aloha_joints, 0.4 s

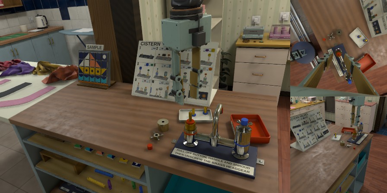R joints 11 35 108 1 37 110, 751 -132 1070, 1 1 -100, 86 -52 0, 51. Torso joints 220. Camera 141 -331 1399, 77 45 -46, 46 -88 -10
[0.184, 0.612, 1.877, 0.011, 0.649, 1.920, 0.29, 0.220]

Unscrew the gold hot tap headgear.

[0.202, 0.674, 1.906, 0.009, 0.561, 2.582, 0.29, 0.220]
